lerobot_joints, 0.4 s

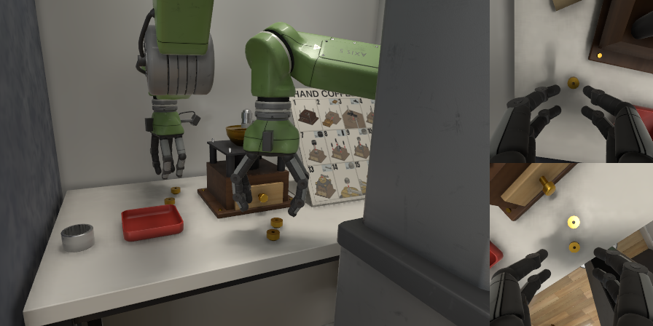R joints -55 -37 49 88 136 124 -42, 243 31 75, 0 1 -100, -60 -80 -1, 70, tips 18 -43 147, 18 42 147, -18 42 147, -18 -42 147. L joints -6 23 6 69 139 120 154, 564 151 63, 0 0 -100, -99 -16 0, 34, tips 18 25 147, 18 -25 147, -18 -24 146, -18 24 147. Torso joints 831. Base. Camera -238 289 287, 89 -39 -25, -40 -92 0
{"right_j1.pos": -54.7, "right_j2.pos": -36.8, "right_j3.pos": 49.5, "right_j4.pos": 87.7, "right_j5.pos": 136.5, "right_j6.pos": 124.5, "right_j7.pos": -42.1, "right_grip.pos": 55, "right_thumb_x.pos": 17.9, "right_thumb_y.pos": -43.3, "right_thumb_z.pos": 146.6, "right_index_x.pos": 18.4, "right_index_y.pos": 42.5, "right_index_z.pos": 147.1, "right_middle_x.pos": -18.4, "right_middle_y.pos": 42.1, "right_middle_z.pos": 146.8, "right_ring_x.pos": -18.4, "right_ring_y.pos": -42.4, "right_ring_z.pos": 146.8, "left_j1.pos": -5.5, "left_j2.pos": 22.8, "left_j3.pos": 5.9, "left_j4.pos": 68.6, "left_j5.pos": 139.1, "left_j6.pos": 120.0, "left_j7.pos": 153.6, "left_grip.pos": 27, "left_thumb_x.pos": 18.1, "left_thumb_y.pos": 24.9, "left_thumb_z.pos": 147.1, "left_index_x.pos": 18.4, "left_index_y.pos": -24.9, "left_index_z.pos": 146.7, "left_middle_x.pos": -18.4, "left_middle_y.pos": -23.8, "left_middle_z.pos": 146.5, "left_ring_x.pos": -18.4, "left_ring_y.pos": 24.4, "left_ring_z.pos": 146.7, "t1.pos": 831.5, "forward.pos": 0.0, "left.pos": 0.0, "turn_left.pos": 0.0}

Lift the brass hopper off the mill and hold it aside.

{"right_j1.pos": -46.2, "right_j2.pos": -34.5, "right_j3.pos": 68.1, "right_j4.pos": 78.2, "right_j5.pos": 121.9, "right_j6.pos": 145.5, "right_j7.pos": -46.2, "right_grip.pos": 82, "right_thumb_x.pos": 18.9, "right_thumb_y.pos": -60.1, "right_thumb_z.pos": 146.7, "right_index_x.pos": 18.4, "right_index_y.pos": 60.2, "right_index_z.pos": 147.1, "right_middle_x.pos": -18.4, "right_middle_y.pos": 59.8, "right_middle_z.pos": 146.9, "right_ring_x.pos": -18.4, "right_ring_y.pos": -60.2, "right_ring_z.pos": 146.9, "left_j1.pos": -6.0, "left_j2.pos": 25.5, "left_j3.pos": 5.6, "left_j4.pos": 68.8, "left_j5.pos": 136.7, "left_j6.pos": 124.2, "left_j7.pos": 151.6, "left_grip.pos": 27, "left_thumb_x.pos": 18.1, "left_thumb_y.pos": 24.1, "left_thumb_z.pos": 147.1, "left_index_x.pos": 18.4, "left_index_y.pos": -24.6, "left_index_z.pos": 145.9, "left_middle_x.pos": -18.4, "left_middle_y.pos": -23.3, "left_middle_z.pos": 146.3, "left_ring_x.pos": -18.4, "left_ring_y.pos": 24.5, "left_ring_z.pos": 146.6, "t1.pos": 831.2, "forward.pos": 0.0, "left.pos": 0.0, "turn_left.pos": 0.0}
